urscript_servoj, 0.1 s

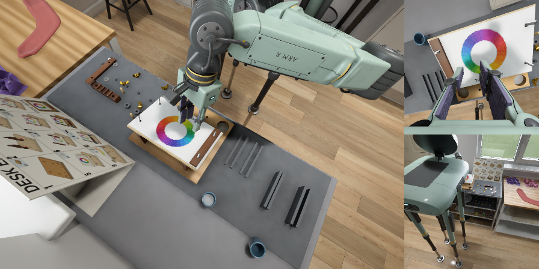R joints -72 99 67 128 80 95 -44, 626 38 934, 24 1 -97, -24 -97 -7, 32. Torso joints 593. Base. Camera 804 170 1375, -34 -18 -92, -57 82 5
servoj([-1.2503, 1.7356, 1.1610, 2.2335, 1.3980, 1.6649, -0.7735])
rq_move(187)
set_torso([0.593])
set_base([0.000, 0.000, 0.0000])

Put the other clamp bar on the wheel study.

servoj([-1.0808, 1.7703, 1.1802, 2.2289, 1.3738, 1.6727, -0.6024])
